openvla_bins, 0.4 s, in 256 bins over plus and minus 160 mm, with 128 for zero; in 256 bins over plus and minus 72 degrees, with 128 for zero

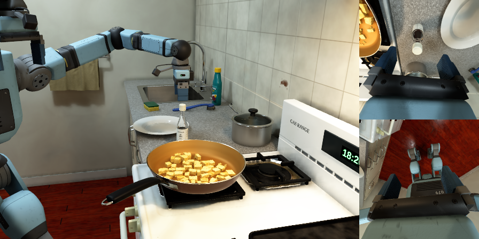R -385 -138 734, 0 95 32, -54 27 -80, 94. L 6 -100 1218, 0 95 33, -13 -32 94, 94. Camera 527, 0 -95 -32

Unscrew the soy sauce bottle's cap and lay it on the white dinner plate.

128 128 128 128 128 128 255 130 138 130 127 128 128 163
